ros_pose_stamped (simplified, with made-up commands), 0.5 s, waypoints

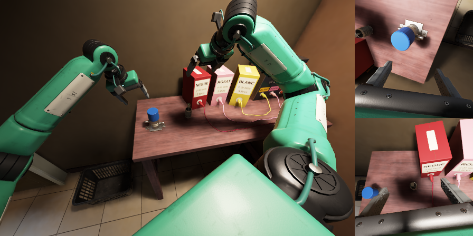R 468 -401 284, 59 -12 -80, -20 -98 0, 110. L 589 -144 177, 16 -33 -93, 39 89 -25, 89. Head -34 43. Camera 123 -49 473, 60 -41 -68, -56 -83 0
right_pose: {position: {x: 0.4679, y: -0.4007, z: 0.2836}, orientation: {x: 0.943, y: -0.093, z: 0.317, w: 0.033}}
right_gripper: {position: 0.1100}
left_pose: {position: {x: 0.5889, y: -0.1437, z: 0.1770}, orientation: {x: 0.183, y: 0.965, z: -0.151, w: 0.111}}
left_gripper: {position: 0.0890}
head: {pan: -0.593, tilt: 0.751}

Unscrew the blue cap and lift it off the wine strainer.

right_pose: {position: {x: 0.4679, y: -0.4009, z: 0.2838}, orientation: {x: 0.943, y: -0.093, z: 0.317, w: 0.033}}
left_pose: {position: {x: 0.5526, y: -0.1869, z: 0.1516}, orientation: {x: 0.500, y: 0.866, z: -0.009, w: 0.009}}
left_gripper: {position: 0.0860}
